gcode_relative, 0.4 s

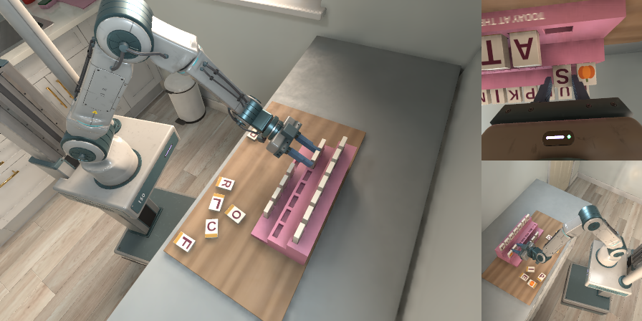R 674 147 108, 88 -22 -42, 24 97 0, 40. Base. Camera 670 -281 718, -26 50 -83, 95 30 -11

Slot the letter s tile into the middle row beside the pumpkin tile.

G91 G1 X-18.8 Y4.3 Z9.0 A1.7 B0.7 C0.0 S39.8
